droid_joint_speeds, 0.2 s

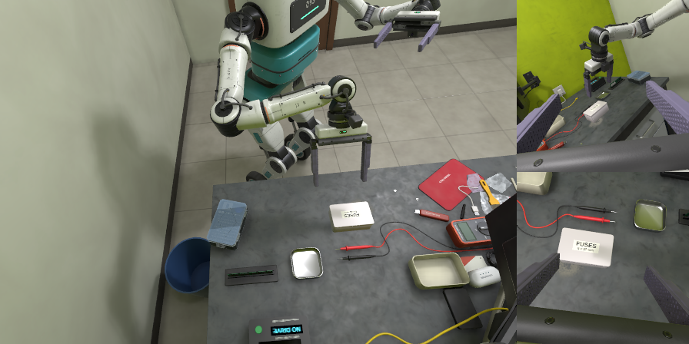R joints 67 55 -65 109 49 -101 -91, 529 -359 162, 36 -36 -86, -70 -71 0, 128. L joints 23 38 -7 109 -61 72 -66, 432 94 318, 7 -99 -7, -97 -5 -22, 128. Torso joints 331. Camera 689 -803 861, -43 37 -82, 74 66 -9

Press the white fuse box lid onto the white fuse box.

done
